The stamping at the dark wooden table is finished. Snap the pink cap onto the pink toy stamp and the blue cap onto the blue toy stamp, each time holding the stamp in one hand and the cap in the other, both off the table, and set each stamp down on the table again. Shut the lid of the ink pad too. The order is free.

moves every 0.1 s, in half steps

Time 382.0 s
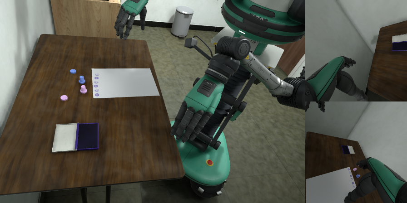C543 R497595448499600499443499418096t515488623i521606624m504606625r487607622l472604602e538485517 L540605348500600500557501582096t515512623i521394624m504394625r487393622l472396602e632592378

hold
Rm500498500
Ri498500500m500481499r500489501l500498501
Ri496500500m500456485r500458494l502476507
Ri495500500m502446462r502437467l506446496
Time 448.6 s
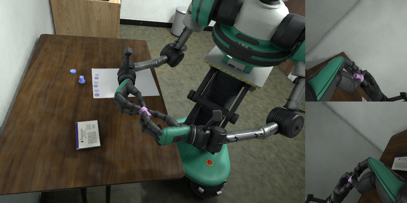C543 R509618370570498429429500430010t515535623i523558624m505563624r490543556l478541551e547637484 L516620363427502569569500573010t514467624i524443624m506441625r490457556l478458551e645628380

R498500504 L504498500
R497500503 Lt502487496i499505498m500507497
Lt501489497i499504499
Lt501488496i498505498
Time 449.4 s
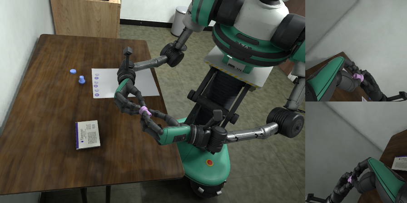C543 R509618370571498429429500429010t516535623i523558624m505563625r490543556l478541551e547637484 L516619363428501569569500572010t514467624i523443625m506440625r490457556l478458551e645628380

Rt499493501i501508501m501503500r500498505l501498507 Lt501488496i499505498m500507497
Rt499491502i501509502m501504501r500498507l501499504 Lt500491498i499504499m500506498
Rr500499505 Lt500493498i500503499m500505498
R499500502t500495501m500503501r500499503l500500502 Lt500494498i500502499
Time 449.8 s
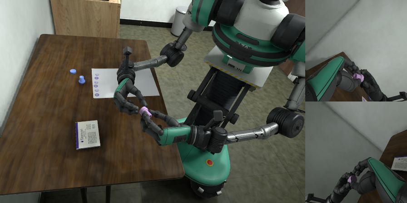C543 R508618370570498429429500430022t515529624i523566625m506566625r490540564l479539557e547637484 L516619363428502569569500572011t514467624i523443625m506440625r490457556l478458551e645628380

R492500508t500493500i500505500m500506500r500500501 Lm500504498
R484500517t500499500i500501500m500501500 Lt500494498l500500501
R476500525t500495500i500505500m500505500l500500502 Lt500493498m500505498
R474500526t500494500i500506500m500506500 Lt500490497i499503499m500506498
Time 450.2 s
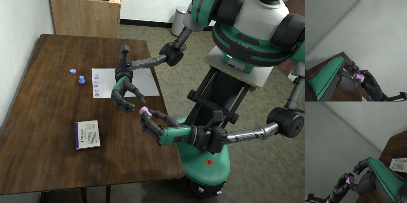C543 R505618373570498429429500429032t515524625i524570626m506570625r490540566l478539559e546637486 L516619363428501569569500572011t514468624i524443625m506440625r490457556l478458551e645628380

R481500518 Lt500489497i499504499
Ll500500499
Lt500490497m500507497
hold
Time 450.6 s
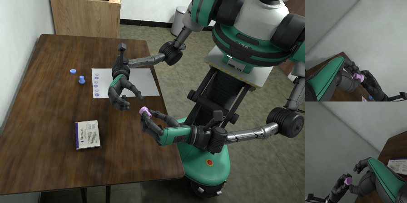C543 R503619376571498429429500429043t515518625i524576626m506576625r490540566l478539560e545637486 L516619363428501569569500572011t513467624i524443625m506440626r490457556l478458551e645628380

Lt500491498i499503499m500506497
Lt500492498
Rt501499500i500502500m500499500
Rt500492501i498509501m499490495
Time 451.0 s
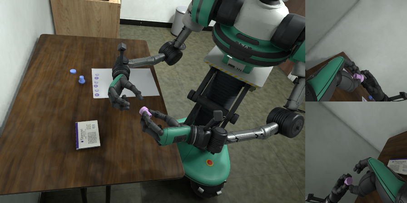C543 R503618376571498429429500429044t515518625i524576626m506576625r490540566l478539560e545637486 L516619363428502569569500572011t513468624i523443625m507440625r490457556l478458551e645628380

Rt500482501i495519501m499477480
Rt500476499i493524498m500471462
Rt500478497i494518497m501480459
Ri496510497m501492476
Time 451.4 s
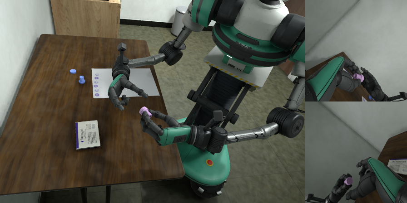C543 R503618376571498429429500429061t515497625i518599626m505547595r490540566l478539560e545637486 L516619363428501569569500572011t513468624i523443625m507440625r490457556l478458551e645628380

Rm501497490
Rm500500495
Ri500501500
hold
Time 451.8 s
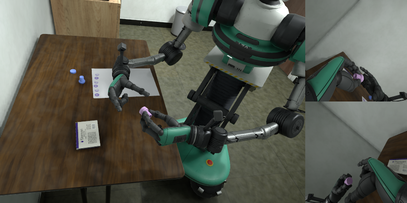C543 R503618376571498429429500429072t515488623i515606623m506544575r490540566l478539560e545637486 L516619363428501569569500572011t513468624i523443625m507440625r490457556l478458551e645628380

Rm500500499
R492500508502500501500t500510502i500489502 Lt500492498i500502499
R472502529506502502500t500515502i500488502
R455506548512502507500t501515499i500489501 L501500503496502498500m499505498
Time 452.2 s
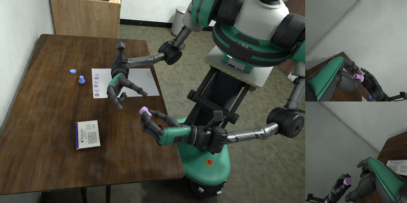C543 R500619378570500429429501430059t515496625i515596626m506544575r490540566l478539560e544636488 L516619363428501569569500572011t513468624i524443625m507440625r490457556l478458551e645628380

R456512553520504513500t500511494i500490494 L499504508486504492500
R459514550527506518500t500510487i500489488 L497508512476508485500
R461516546531508520500t501510485i501489483 L498510514470510483500
R461516544531508520500t501510488i501490488 L497512516469510482500
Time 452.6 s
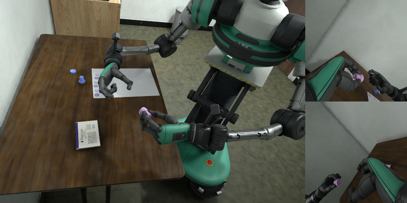C543 R491622389566520427425505434035t516512613i516581613m506544574r490540566l478539560e537632498 L516622365432518571573504568011t513468624i524443624m506440625r490457556l478458551e646625375

R463516545531506520500t501512494i501490494 L497512518467510481500
R462516547533506521500t500503499i500499501m500500499l501500499 L497512518467512481500t500491497m500506497
R461516546533506521500t500500499i500499500m500499500l501500500 L497512518467512481500e492468468
R461516544530506522500t500502499i500497499m500499500 L494512519467510479500t500490497i499503499
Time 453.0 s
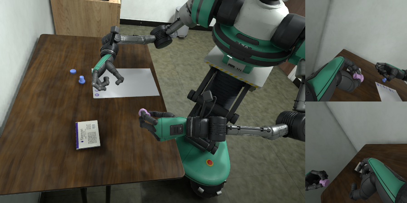C543 R484627397558543431422508439024t516520607i516574609m506544574r490540566l479539560e531626506 L516625368441540570578509561011t513467624i524443625m506440625r490457556l478458551e645619369

R461516544530508522500m500500501 L494512519467510479500t501489497i499504499m500507497
R463518545533508521500m500501500 L496514520467512481500t501487496m500508497
R464516543533508521500t501500500i500497500 L496512520467512481500
R464516543531506520500t501506498i502492497m500500497r500501498l500500498 L496512520469510482500t501488496
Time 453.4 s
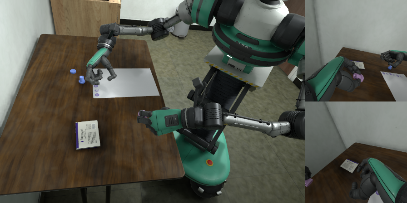C543 R474632408545568442416509446019t517523606i517570607m506544574r490540566l479539560e526619513 L515629372455566560585512551010t513467624i524443625m506440625r490457556l478458551e641613365

R462518542531506520500t500501500i500500501m500499500r500500501l500499500 L496512520469510482500
R462518542531508520500i500502501m500500501r500500501l500500501 L495514522467512481500
R464518543533508521500l500500501 L495514522467512481500t500489497
R464518543533506521500 L495514522467510481500
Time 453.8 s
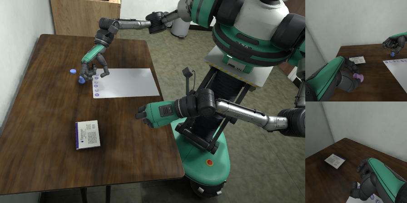C543 R465636418531585457412508453017t517524606i517569608m506544574r490540566l479539560e522613517 L514633376469584545590511542010t513467624i524443625m506440625r490457556l478458551e636609363

R465518541531506520500 L495514522467510481500
R464520543531508520500 L495514522467510479500t501490497m500507497
R464520543533508521500 L495514522467512479500
R463520541533506521500 L494514524467512481500i499503499
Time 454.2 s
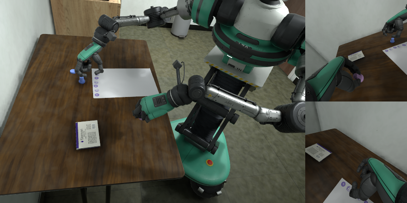C543 R457641428516596477409505459018t517524606i517570608m506544575r490540566l479539560e519608519 L514637380485596525594507532010t513467624i524443625m507440625r490457556l478458551e628604363

R463520541531506520500 L494516524469510482500
R466518538529506519500 L495522522470510483500t501491497
R473516532524506515500 L496538515474508484500e468486513
R482510521517504512500 L497552512481506489500
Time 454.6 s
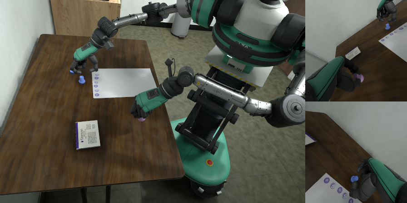C543 R450645436503600497407501464018t517524606i517570608m506544575r490540566l479539560e516604519 L513643383498600504597501525011t513467624i523443625m507440625r490457556l478458551e621601365

R492504509 L499558506m499506498
L501552503
L502538501t501490497m500507497
L502524501m500507497
